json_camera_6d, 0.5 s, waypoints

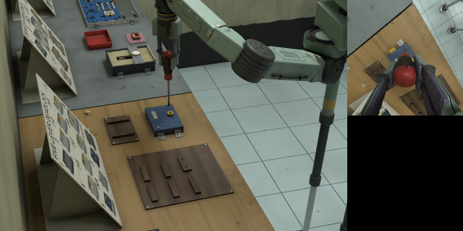R -18 -177 1859, 1 84 55, 94 18 -29, 31. Base. Camera 1063, -1 -84 -55
{"arm": {"position": [-0.018, -0.177, 1.859], "rotation": [0.345, -0.515, 0.785, 0.939, 0.179, -0.295], "gripper": 0.031}, "base": [0.000, 0.000, 0.000]}

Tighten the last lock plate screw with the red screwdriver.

{"arm": {"position": [-0.018, -0.176, 1.859], "rotation": [0.995, -0.060, 0.074, 0.095, 0.540, -0.836], "gripper": 0.022}, "base": [0.000, 0.000, 0.000]}
